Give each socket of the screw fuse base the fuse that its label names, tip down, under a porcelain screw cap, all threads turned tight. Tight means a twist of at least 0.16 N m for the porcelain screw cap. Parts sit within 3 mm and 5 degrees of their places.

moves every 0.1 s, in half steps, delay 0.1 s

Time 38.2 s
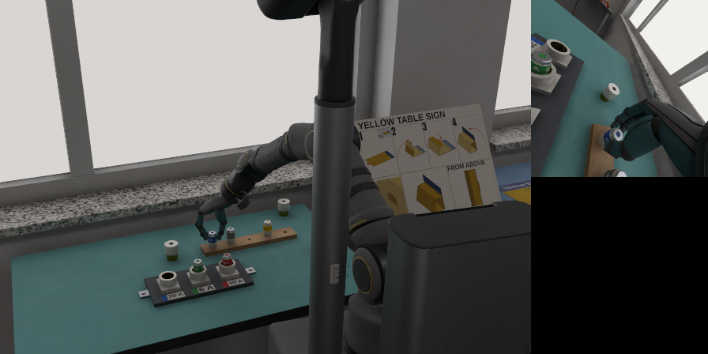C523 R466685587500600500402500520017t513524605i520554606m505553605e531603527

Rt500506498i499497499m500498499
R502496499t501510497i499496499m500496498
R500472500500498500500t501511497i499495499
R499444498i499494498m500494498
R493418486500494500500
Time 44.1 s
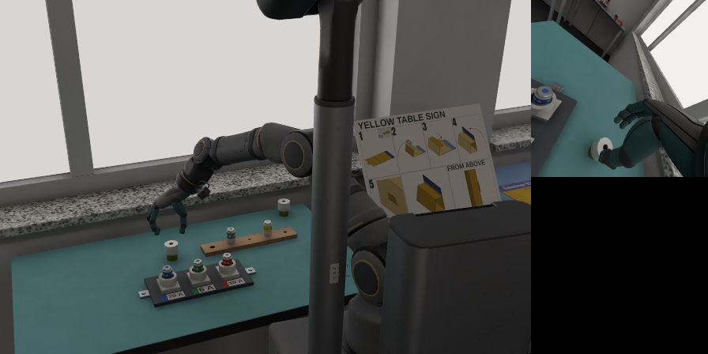C523 R442675576501600499400501504046t513510605i520568605m506569606e520606524

R502506508501500502500
hold
hold
hold
R500514500
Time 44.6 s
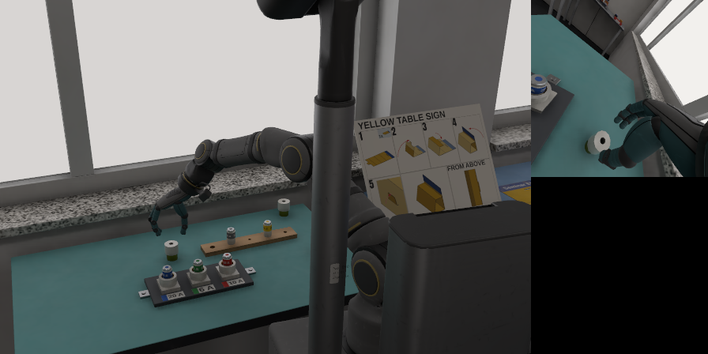C523 R442677579500600500400500504046t513510605i520568605m506569606e520609525

R500530500t500502500i500498500m500498500
R500548500t500506500
R501556502t500503500m500498500
R501552502t500505500i500495500m500494500e490522507
R501542502t500504500i500495500
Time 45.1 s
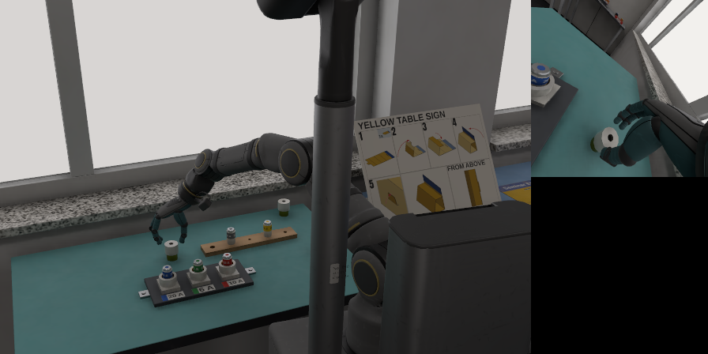C523 R442685579500600500400500504039t513514605i520566605m506566606e519612527

R502526499t500504500i500495500m500494500
Rt500504500i500494500m500494500
Rt500504500i500495500m500494500
Rt500499500i500494500m500499500
Rt500503499i499498499m500498499
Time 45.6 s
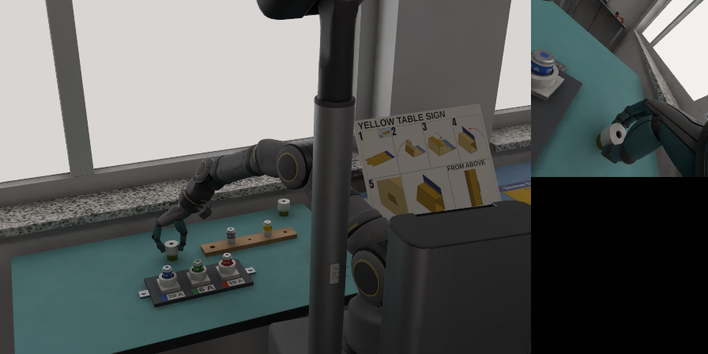C523 R442688579500600500400500504029t513518605i521559606m506559606e518613527

Rt500509498i499497499m500496498
R503498501500498500500t501512498m500495498
R501480502500482500500i499497499
R502458499500462500500i499496499
R505424493500436500500
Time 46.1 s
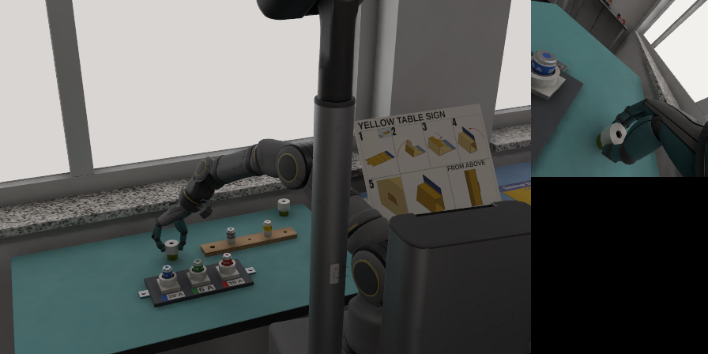C523 R442687579500600500400500500028t513519604i520559605m506559605e518614528

R513400482500414500500
R529396461500394500500
R546412441500382500500t501512497i500494499m499494498
R564442414498374501500t501513497m499493498
R577468394498372501500t501514497i499493499
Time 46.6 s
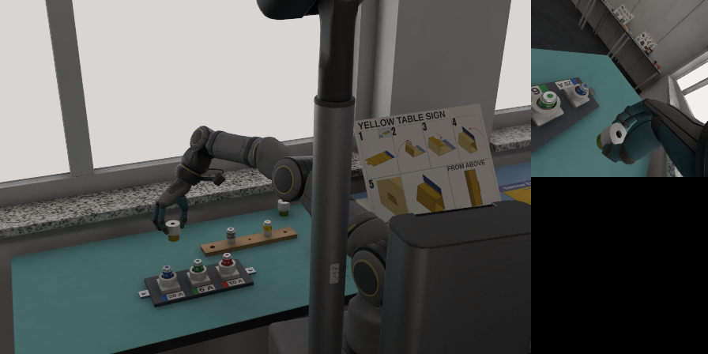C523 R445671573500600501418501442027t513519604i520559605m505559605e516622530

R580486388497380499500m500493498
R574494393497392499500
R560504414497414499500
R541512439497436499500
R527516464499460498500
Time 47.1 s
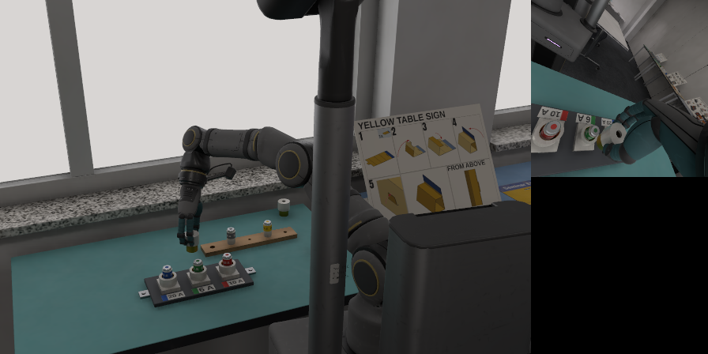C523 R458669554499600501477500403027t513519604i520559606m505559605e518613527

R513516482
Rt500509498i499495499m500495499
R503506496
hold
hold
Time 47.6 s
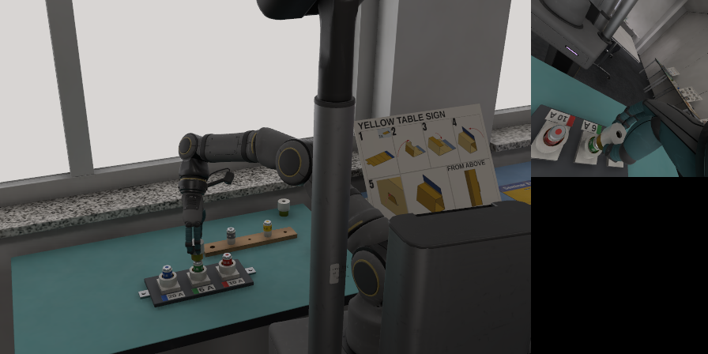C523 R460671551500600500489500401027t513519604i520559606m505559606e518611526

R503500501
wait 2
R503502501
R500506500498500501500
R500510500
R500512500
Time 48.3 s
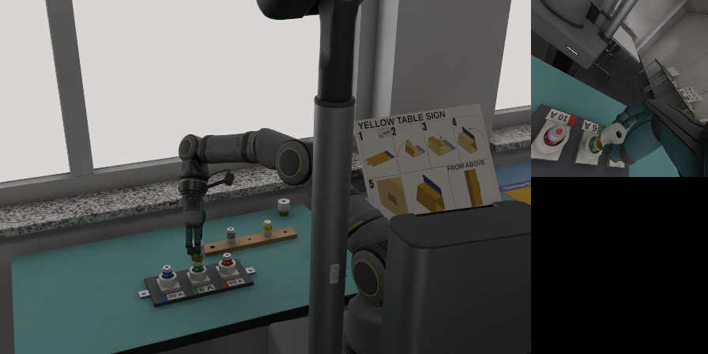C523 R460672551500600500489500401027t513519604i520559606m505559606e518612526

R503514501
R503514501
R503514501
R502514499
R502514499
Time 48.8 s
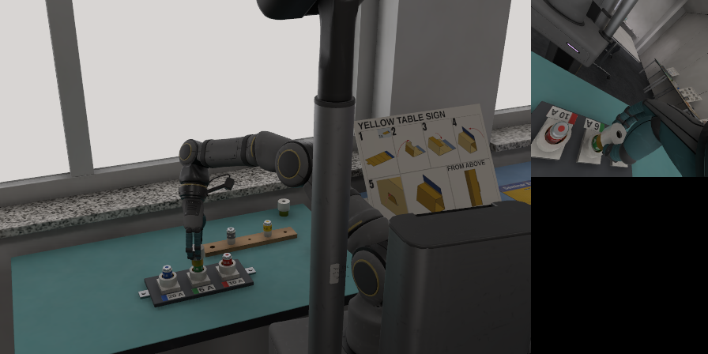C523 R460675551500600500489500401027t513519604i520559606m505559606e518613527

R502514499
R501514502
R501514502
R501516502
R502516499
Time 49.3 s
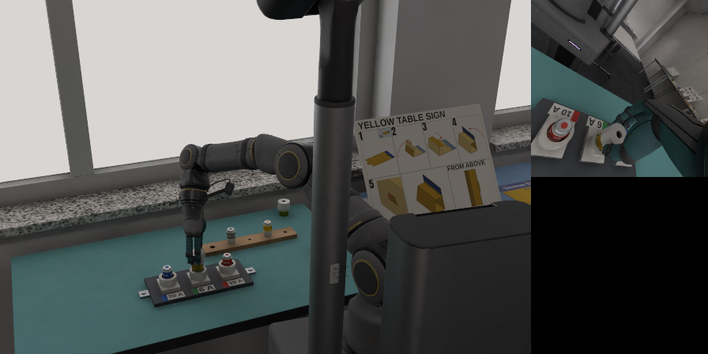C523 R460678551500600500489500401027t513519604i520559606m505559606e517614527

R502512499t499509498i500495499
hold
hold
hold
R501502502500520500500
R501502502500542500500t499512497
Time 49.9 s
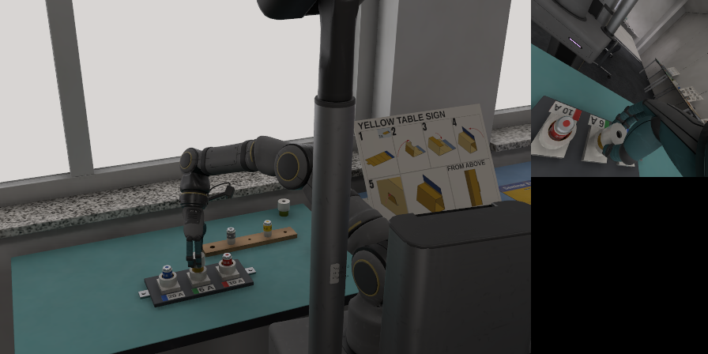C523 R460680551500600500489500401027t513519604i520558605m505559606e517614527

R501502502500574500500t500513497i499494498m500494498e539440485
R501500502500600500500t501513497
R501500502500626500500
R501500502500642500500
R502500504500652500500t501512497
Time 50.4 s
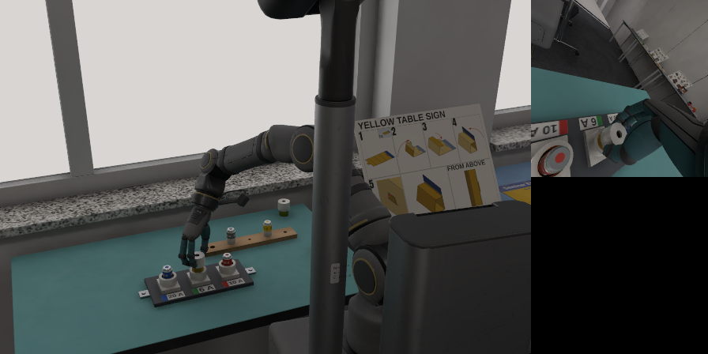C523 R460680551500600500438500422027t512519604i521558605m505558605e524604524

R502500504500658500500t501514497
R504502504500660500500
R504502504500656500500
R506500504501634502500
R506502504503610501500
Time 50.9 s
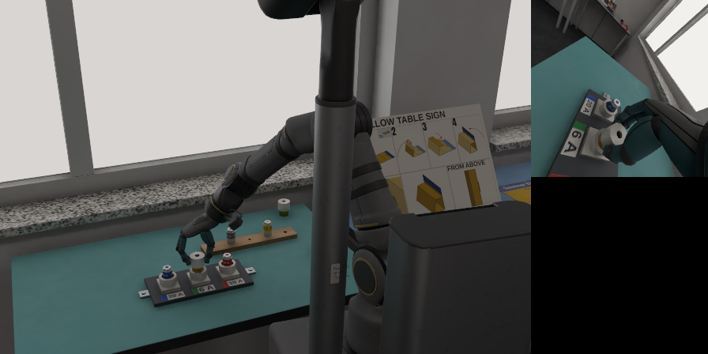C523 R460680551501600499401501513027t512518604i521558605m505558605e533588510

R504502504503590501500
R504502503500580500500
R504502503500576500500
R504502503500574500500e428514402
R502502504502574499500i498492499m500493498e423526396
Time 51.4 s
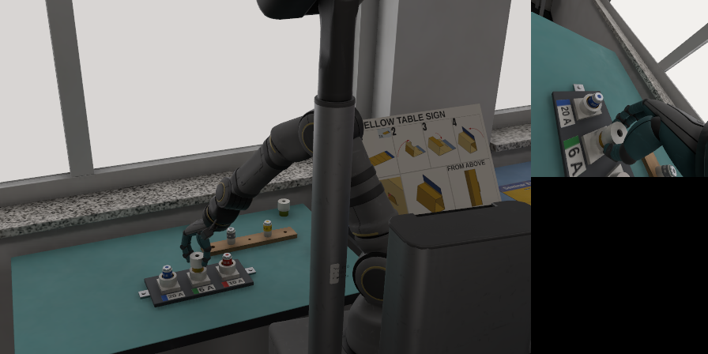C523 R461681551500600498426501567027t512520604i521559605m505559605e526584495

R502500504504574498500
R504502503503590496500
R504500503503614496500e388604362
R504498503503636496500
R501498502505650497500
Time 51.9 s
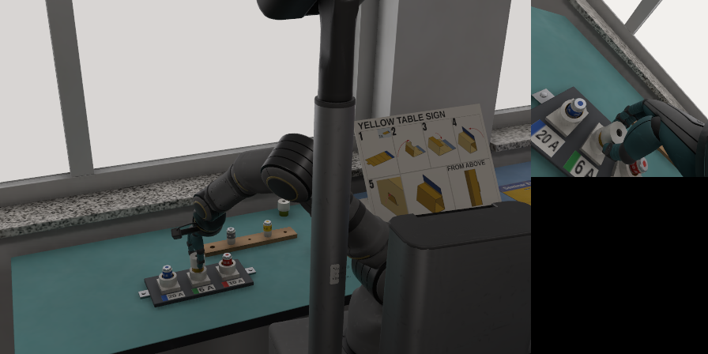C523 R461681551499600497477503597027t514520604i521559605m505558605e510592474

R503498501504656496500
R502500499504658496500
R502500499502660495500
R504502498502660495500
R503502496499658494500
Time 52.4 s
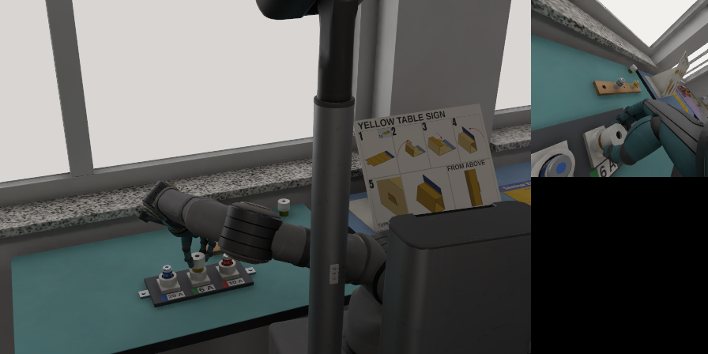C523 R461680551497600499572502570027t511518604i520557605m505558605e493617467

R503502496497658495500t504514497i499495499
R503500496497638495500
R504502498496608496500
R505502497496582496500e525516604
R505504497496566497500e533494593
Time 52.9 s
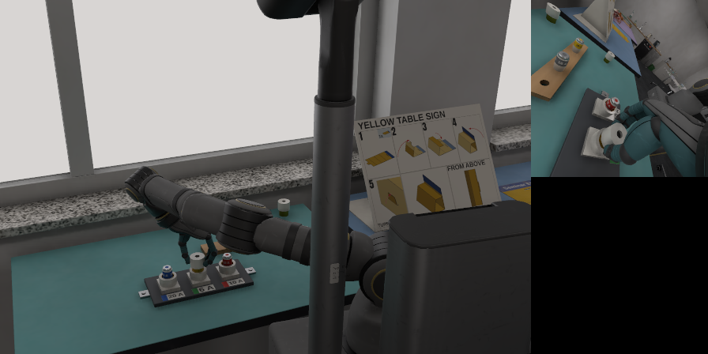C523 R460681551499600501599501485027t512519604i520558605m505559605e489629494

R504502498497556499500e541480589
R504500498497548499500e545482585
R501498502498534501500t501508499i499497500m500498500e540490570
R499498503500516500500t500501500i500501500m500501500
R500498504500488500500t500499500i500502500m500502500
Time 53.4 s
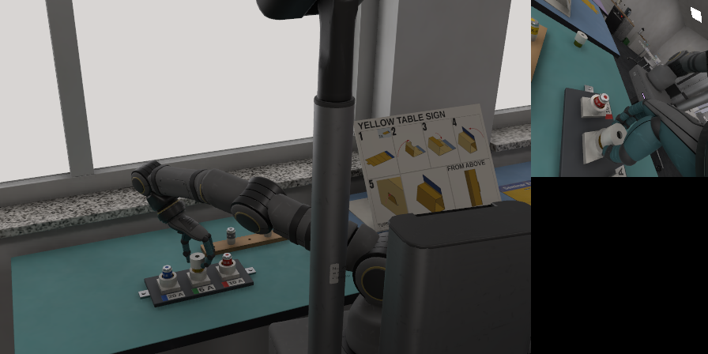C523 R461681551500600500588500453028t512517604i520557605m505557605e496627511

R501500502500458500500i500502500m500502500
R501500502500426500500t501498500i500502500m500502500
R503498501500394500500t500497500i500503500m500502500
R503496501500370500500t500495500i500506500m500506500e510398421
R503496501500354500500t500497500
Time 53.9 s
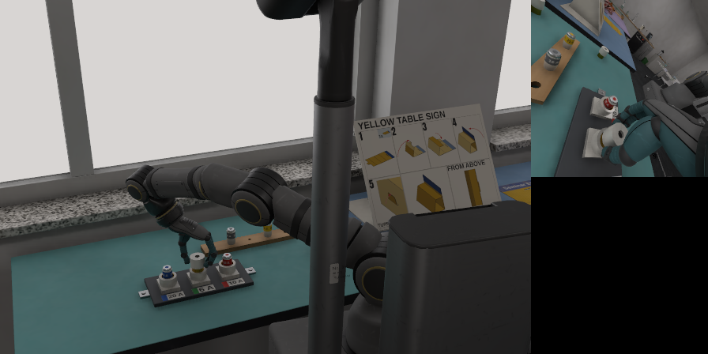C523 R461681551499600500599501489034t512515604i520562605m505561605e497621508

R502496499501348497500
R502496499501344497500
R501498497501344497500
R501498497502344499500
R501498497500346500500
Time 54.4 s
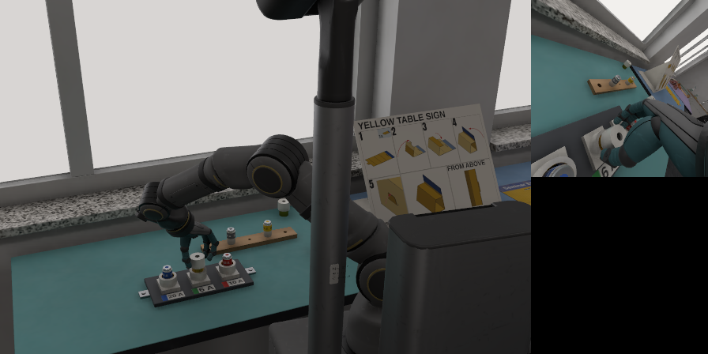C523 R461681552500600500564500577041t512512604i520566605m505566605e504600494

R500498496500346500500
R502500495500346500500
R502500495500346500500
R503500496500358500500
R502498499501382502500
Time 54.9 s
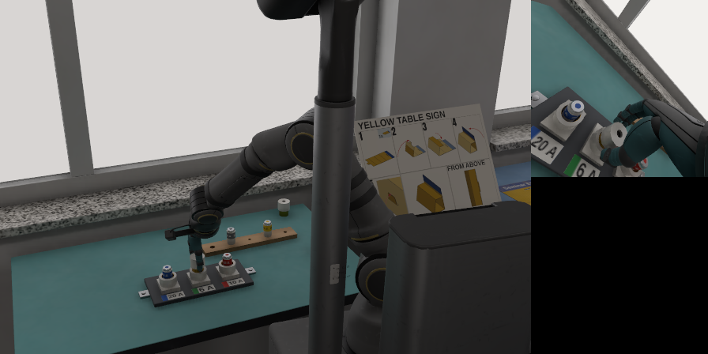C523 R461681550501600499459502591041t512512604i520566605m505566605e523585493

R502496504502404504500
R502496504502418504500
R501496506501424502500e576512594
R501496506499420503500e585526607
R498494505499416503500
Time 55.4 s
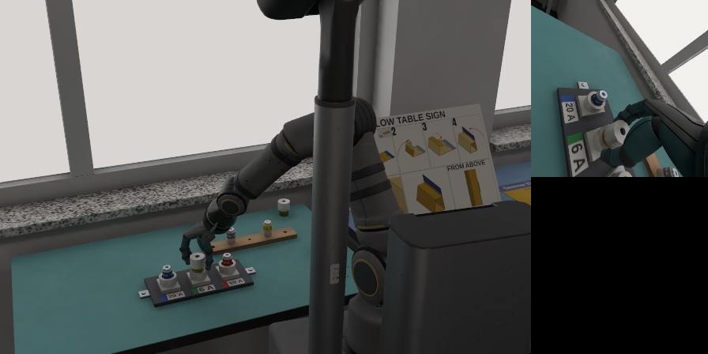C523 R461682550502600500418501557041t512512604i520566605m505566605e533585503

R498490505498410505500
R498488505498394505500
R499486507498376505500
R500486509498362505500
R503488510496354504500
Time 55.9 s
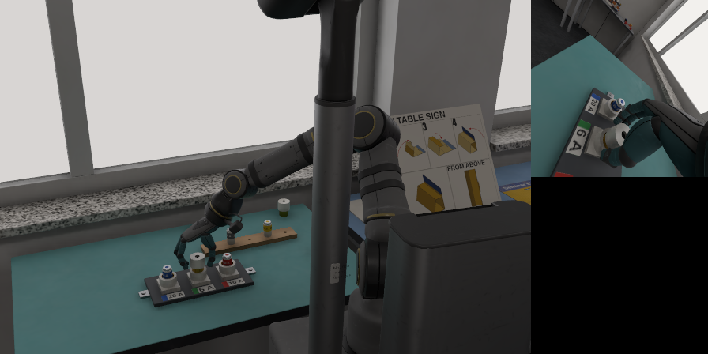C523 R460682550502600501400502492041t512512604i520566605m505566605e550597527

R505494509496350504500
R505498506496350502500t500503500i500498500m500498500
R504500504496358500500t500506500i500495500m500495500
R505502502497372499500i500495500
R504502500496398497500t500505500i500494500m500495500
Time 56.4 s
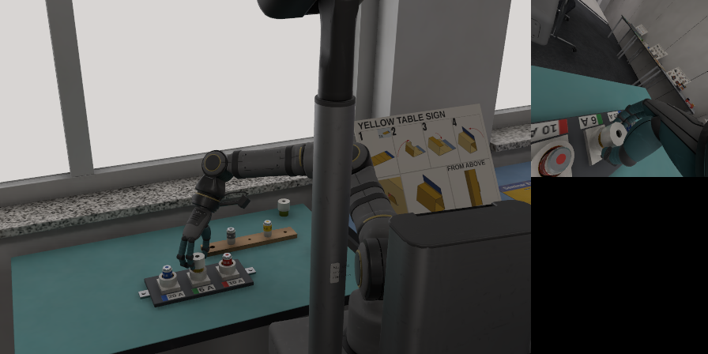C523 R460681551499600501457501410033t512517604i520562605m505562605e539624541

R504500500497426499500t500504500i500494500m500495500
R504498500497456499500t500499500i500497500m500495500
Rt500501500m501500500
Rt500507499i499496499m500498499
Rt501513497i499494498m500496498
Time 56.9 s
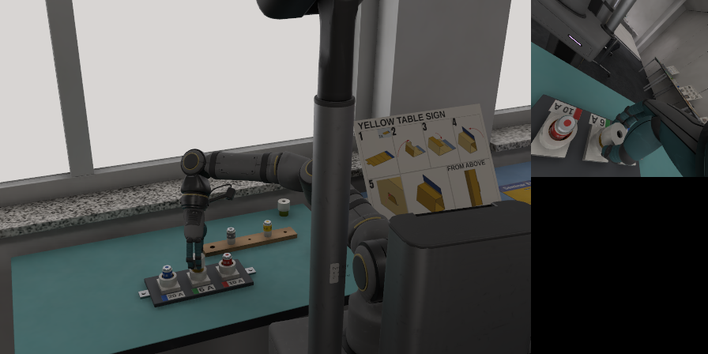C523 R460681551499600500489500401030t513517605i520559606m505560606e529628539

Rt501515497i499493498m500494498
hold
Ri499492498m500493498
R503500501500516500500t500513497
R503500501500538500500
R503500501500570500500e575476516
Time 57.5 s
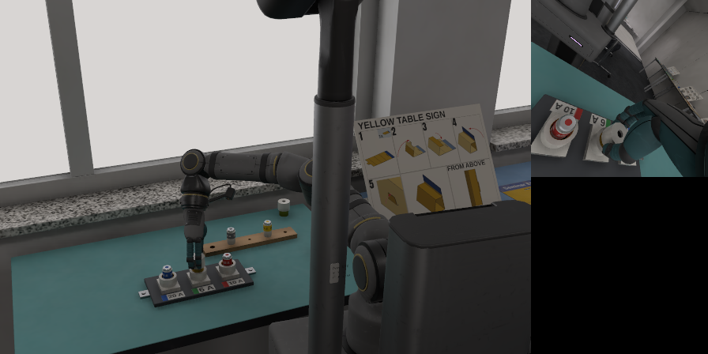C523 R461681551500600500488500401027t513519604i520559605m505559605e529628539

R501498502500598500500
R501498502500626500500
R501498502498648501500
R503500501498660501500
R503500501499664503500
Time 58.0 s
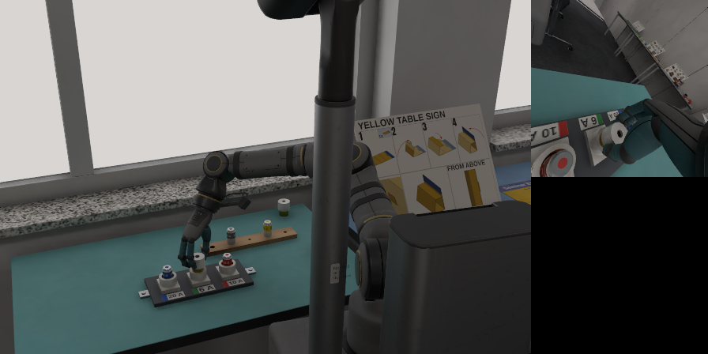C523 R460681551501600501431501427027t513519604i520559605m505559605e546619540

R503502501499658503500
R504504500499650503500
R505502502499632503500
R504500504500610504500t503514497i499494499
R504498504502590504500e413442376
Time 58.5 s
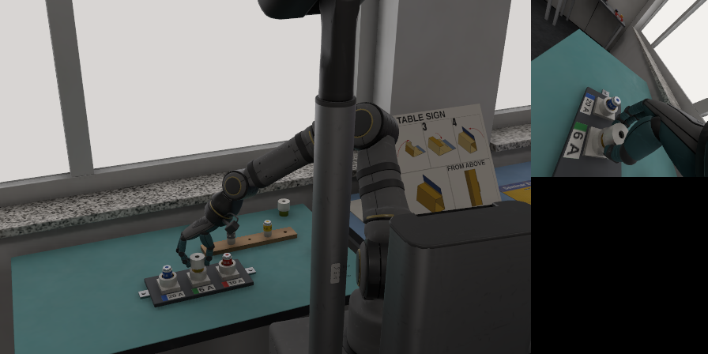C523 R460682550502600500402502520027t510519604i520558605m505559605e546592521

R504498504502578504500
R504498503501570502500
R504498503500570500500
R504498503500574500500e429498413
R502498504502580499500
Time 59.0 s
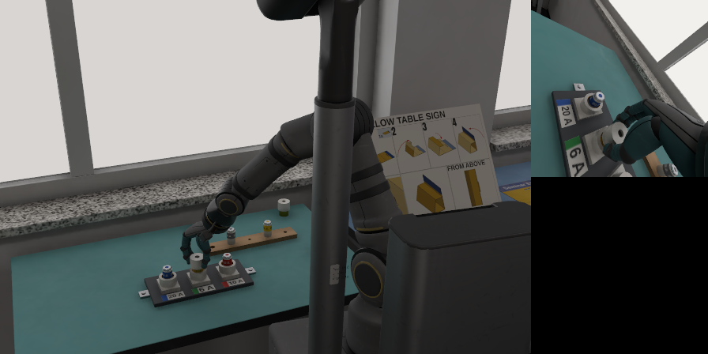C523 R461681550500600499427501568027t513520604i520559605m505560605e531584500

R502498504504584498500
R502498504504600498500e438522448
R502498504504622498500
R502498504504646498500
R504498503504658498500
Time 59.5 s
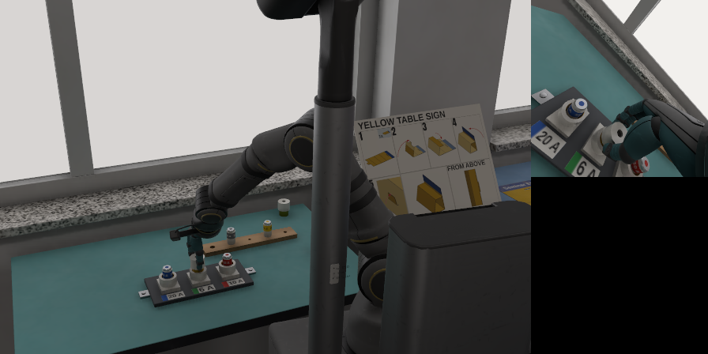C523 R461681551499600498487501599027t514519605i520559605m505559605e516589487

R503500501501664497500
R503500501501666497500
R502500499499668498500
R502500499499668498500
R502500499497658499500
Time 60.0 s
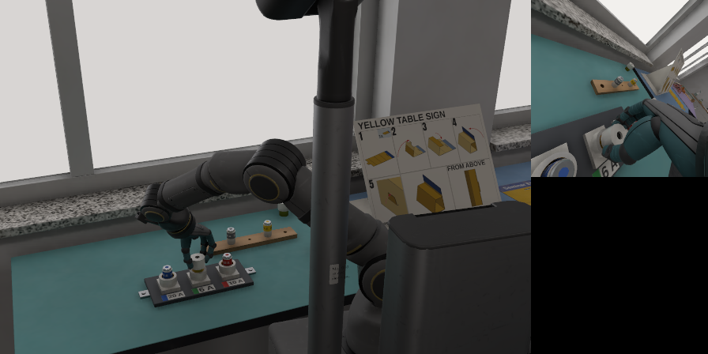C523 R461681551499600500575501566027t512518605i520557605m505558605e501602490

R502500499497640499500t504516496m500495498
R502500499497614499500
R502500499497584499500
R504500498497552499500t502507499i500497499m500497499
R503500501497524499500t499499500i500499500m500499500
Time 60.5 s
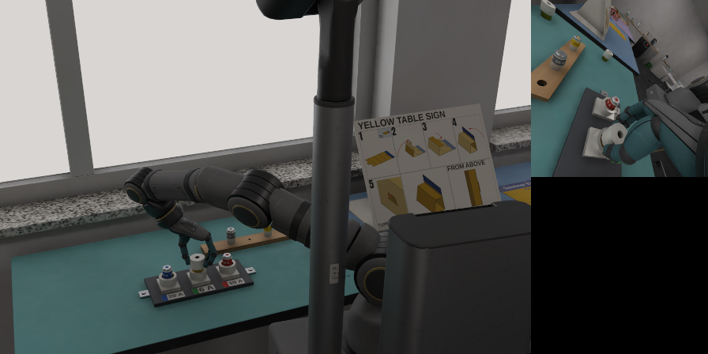C523 R460682551500600501598500478027t512519604i520558605m505559605e496623507

R503500501498492501500t499499500i500501500m500501500
R503498501498460501500t499498500m500502500
R502498499500424500500t500498500i500502500m500502500
R502498499500390500500t500497500i500503500m500503500
R502498499500364500500t500495500i500506500m500505500
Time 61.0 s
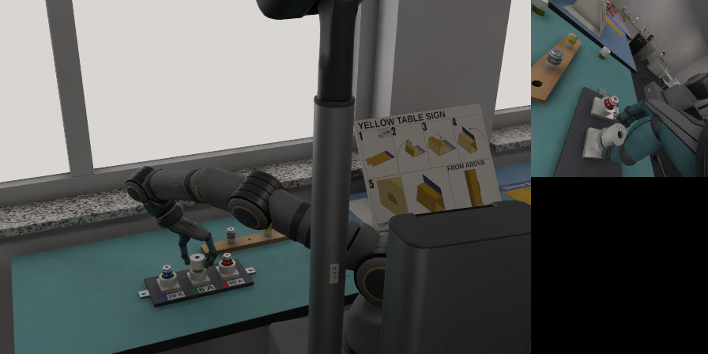C523 R461682551499600500599500488032t512516605i520560605m505561605e495620504

R503498501500348500500t501497500
R502498499502342499500
R501498497502338499500
R501498497502338499500
R500500496500336500500
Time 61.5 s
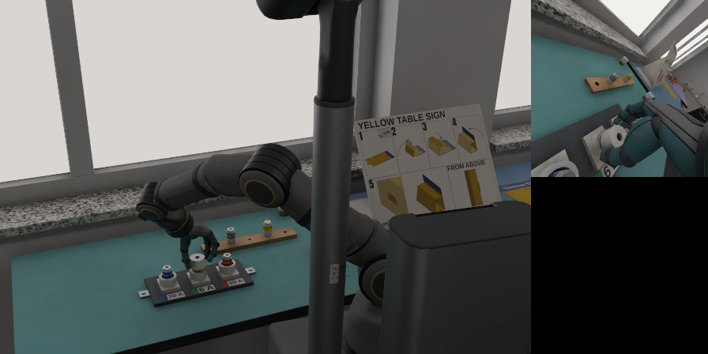C523 R461681552499600500568500573041t512512605i520566605m505566605e503600489

R500500496500336500500
R501502493500338500500
R501502493500352500500
R502500495501378502500
R501498497501402502500
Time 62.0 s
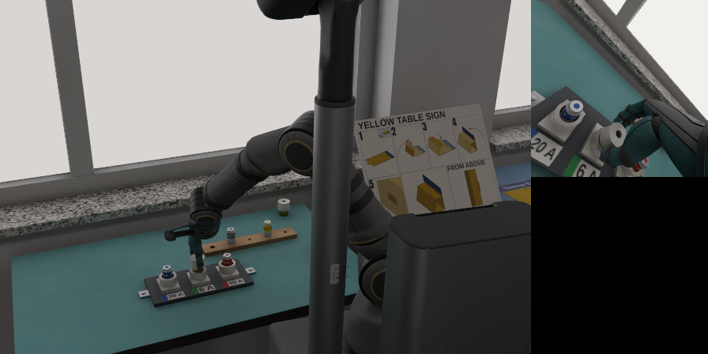C523 R461682551501600499461501592041t513512605i520566605m505566605e522585490

R501496502501418502500
R501496502501426502500
R502494504501428502500e575508590
R500494504500428504500
R500492504500428504500e581528598
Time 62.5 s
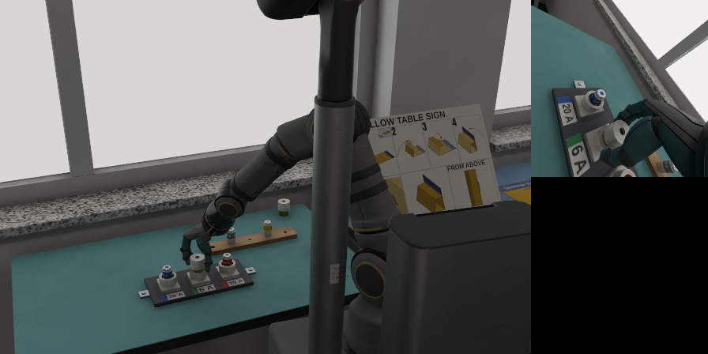C523 R461683550502600500422502563041t513512605i520566605m505566605e532585502

R498490505498428505500e582540600
R497490504498412505500
R497492504497388504500
R498490505498364505500
R500488509498350505500
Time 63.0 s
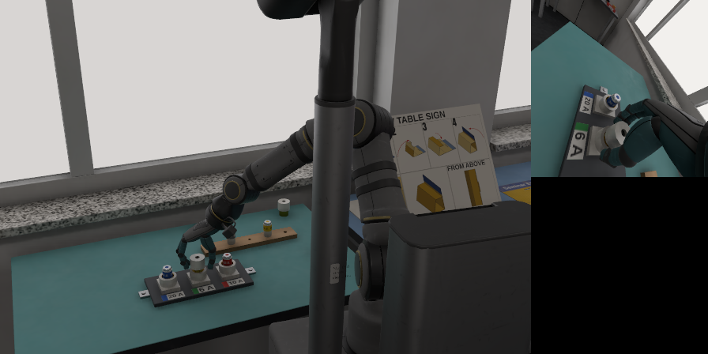C523 R461683550502600500401502513041t513512605i520566605m505566605e546593522

R503490510498344505500
R504496507497342504500
R504500504496348502500t500507500i500495500m500495500
R505502502496360502500
R505502502497386499500i500495500m500495500
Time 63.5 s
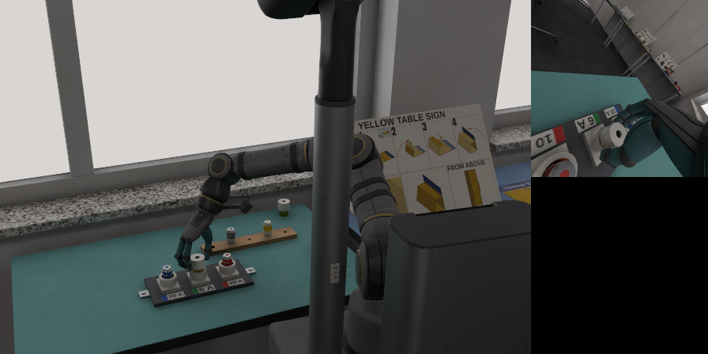C523 R460681551500600501436501423039t513513605i520565605m505565605e544618540

R504500500497414499500t500505500i500495500m500495500
R504500500499444498500t500502500i500499500m500497500
Rt500504499i500498499m500498499
R504500500500486500500t500510498i499495499m500496499
Rt501514497i499493499m500494498
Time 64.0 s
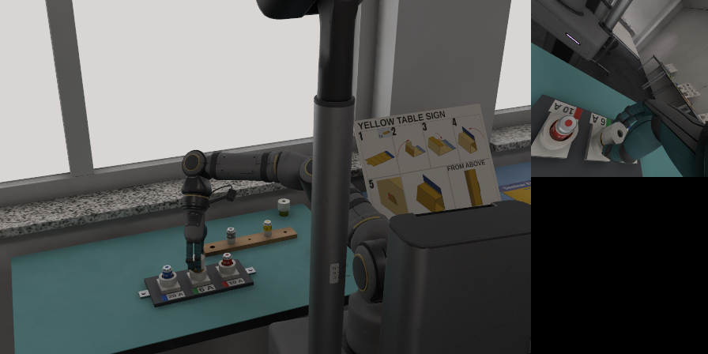C523 R461682551500600500487500401029t513518605i520561605m505560606e529627539

Ri499494499
Rt501514497i499493499m500493498
hold
R502498499500510500500m500493498
R502498499500528500500
R503498501500556500500
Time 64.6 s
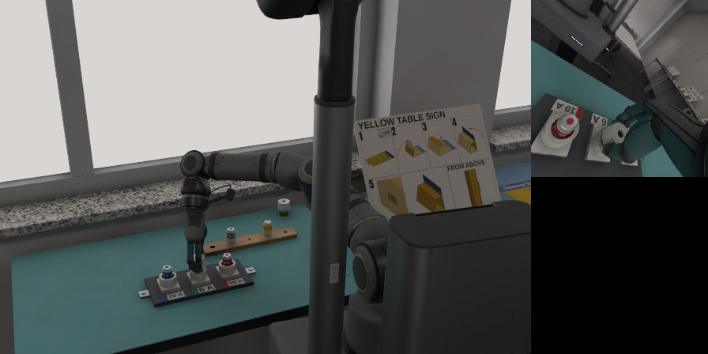C523 R461682551500600500487500401027t513520605i520559606m505560605e529627539

R501500502500588500500
R501498502500616500500
R501498502498640501500
R503500501498656501500
R503500501499664503500
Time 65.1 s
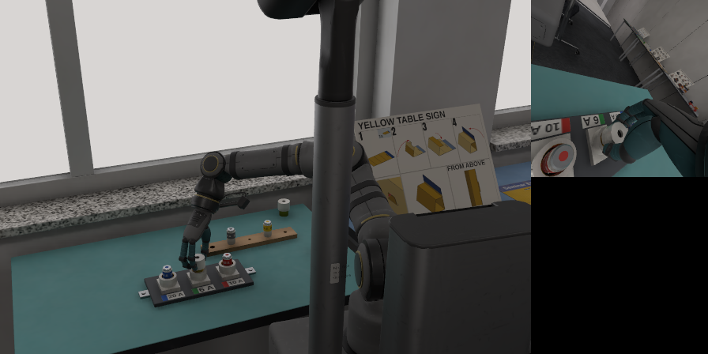C523 R461682551501600501430501429027t513520605i520559606m506560605e547614538

R502502499499664503500
R504504498499658503500
R504504503499646503500
R504500504501622502500e409408360
R504498504502598504500
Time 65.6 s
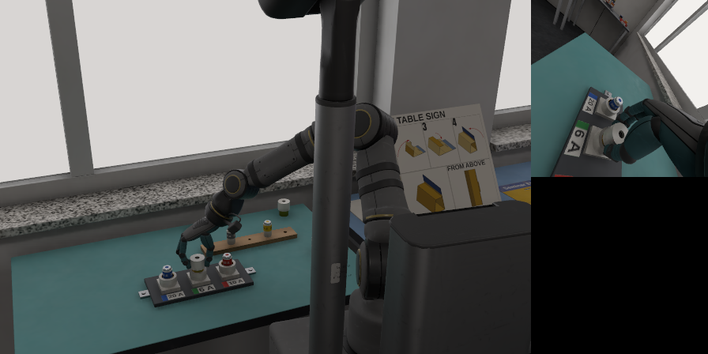C523 R460682550502600499403502524027t511520604i520558605m505560605e542589516

R504498504502580504500
R504498503501572502500e421478396
R502498504500572500500
R502498504500580500500e427500409
R502498504502586499500
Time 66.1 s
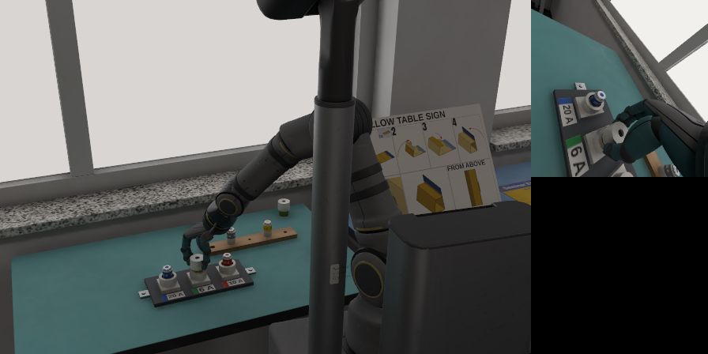C523 R461682550500600499426501567027t513520604i520560606m506560605e530584500

R502498504504594498500
R502498504505612497500
R503498505505634497500
R503498505505652497500
R502498504503662496500
